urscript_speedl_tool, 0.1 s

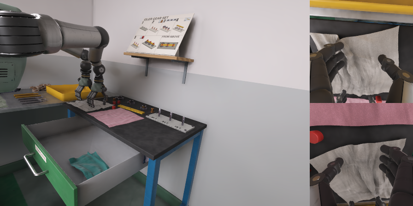R -357 326 1059, -1 100 -1, -64 -1 -77, 78, tips 0 -49 145, 23 47 146, 0 47 146, -23 47 147. L -492 321 1174, -2 100 -1, 65 2 76, 73, tips 0 46 145, 23 -44 147, 0 -45 147, -23 -45 147. Base. Camera 1153, 3 25 97, 99 -11 0

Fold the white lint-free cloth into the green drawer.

speedl(in_tool([-0.010, 0.001, -0.001, 0.00, -0.04, -0.12]), a=5) # right
rq_move(77) # right
set_thumb([0.000, 0.000, 0.000]) # right
set_index([0.000, 0.000, 0.000]) # right
set_middle([0.000, 0.000, 0.000]) # right
set_ring([0.000, 0.000, 0.000]) # right
speedl(in_tool([-0.002, -0.002, -0.045, 0.00, 0.00, 0.00]), a=5) # left
rq_move(136) # left
set_thumb([0.000, 0.000, 0.000]) # left
set_index([0.000, 0.012, 0.000]) # left
set_middle([0.000, 0.012, 0.000]) # left
set_ring([0.000, 0.011, 0.000]) # left
set_base([0.000, 0.000, 0.00])
